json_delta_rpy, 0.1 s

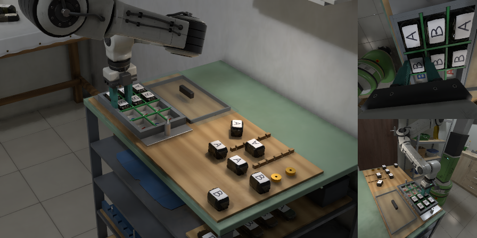R 608 371 55, 0 0 -100, 100 10 0, 39. Base. Camera 73 -993 871, 41 75 -52, 88 -47 1

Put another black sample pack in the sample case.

{"arm": {"grip": 0.55}}
